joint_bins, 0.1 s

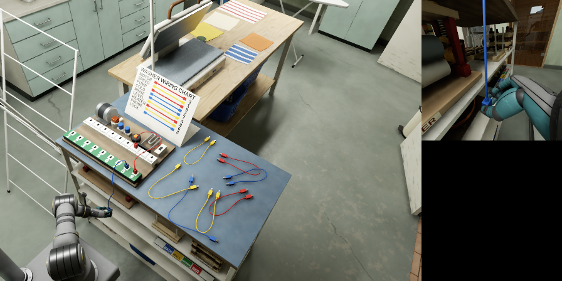R joints -53 96 9 60 104 -70 37, 424 254 646, 74 3 -68, 4 -100 1, 12, tips 13 27 104, 18 52 105, 3 51 105. Torso joints 573. Base. Camera -72 -502 2156, 62 28 -73, 53 -84 12

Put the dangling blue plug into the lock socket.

133 111 131 146 133 124 131 0 128 128 128 128 128 128 128 128 128 128 128 128 128
